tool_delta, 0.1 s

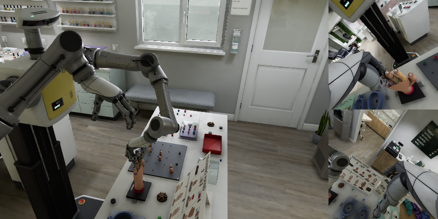R -155 379 608, 0 100 0, 97 0 -24, 104, tips 9 -10 133, 25 112 135, 7 113 135, -11 113 131. L -121 737 824, -3 100 -5, 100 2 -10, 7, tips 17 -39 134, 26 -61 135, 7 -64 136, -11 -45 62. Base. Camera 951, 1 49 87, 100 -1 0

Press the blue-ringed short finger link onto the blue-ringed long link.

R500500500500500500500 L501501502500500500493t500477491i497509497m499514493r500499499 B500500500
